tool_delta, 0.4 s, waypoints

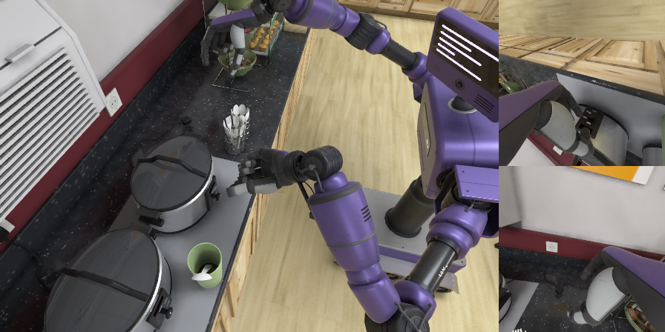R -118 648 1029, -28 91 -32, -85 -8 51, 60, tips 26 23 218, 26 141 219, 11 76 130, -17 71 115, -37 69 104. L -62 796 539, -95 30 -12, -13 -68 -73, 20, tips 29 -49 196, 29 -115 198, 11 -76 130, -17 -70 116, -37 -68 104. Camera 925, 0 78 63, 100 -1 0

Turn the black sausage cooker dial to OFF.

R501500499500500500501t499500500i500500500m500500499r500500499l500500500 L523468526506487518501t500500500i500501500m500500500r500500500l501500500
